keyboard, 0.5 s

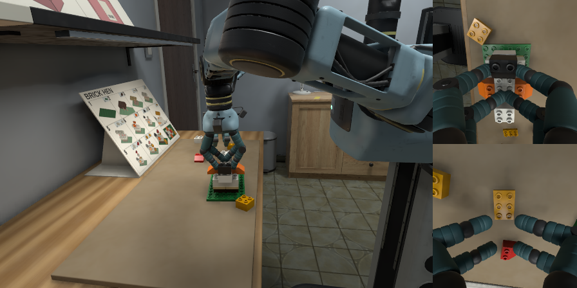R 1 303 860, 0 100 0, 7 0 -100, 22, tips 18 -21 110, 19 18 111, -19 17 110, -19 -17 110. L 10 253 608, 5 100 0, -99 5 10, 24, tips 18 18 129, 19 -22 131, -19 -4 125, -19 5 125. Base. Camera 1157, -1 32 95, 100 4 0

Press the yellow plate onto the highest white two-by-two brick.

R> a9 f35 e1 z15 thumb 0 -6 2 index 0 9 3 middle 0 10 3 ring 0 -10 3 L> a1 f4 x15 thumb 0 -1 -2 index 0 1 3
